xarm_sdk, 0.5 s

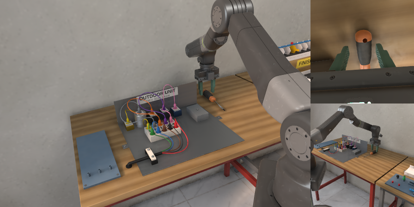R 461 -578 815, 0 0 -100, -72 -69 0, 55. Base. Camera 168 496 1333, 43 -78 -46, -89 -44 -10
arm.set_servo_cartesian([461.1, -578.3, 814.9, 179.8, -0.1, -46.0])
arm.set_gripper_position(422)
base.move(0.0, 0.0, 0.0)

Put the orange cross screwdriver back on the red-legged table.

arm.set_servo_cartesian([438.5, -550.5, 891.0, 179.8, 0.0, -46.0])
base.move(0.2, 0.0, 0.0)
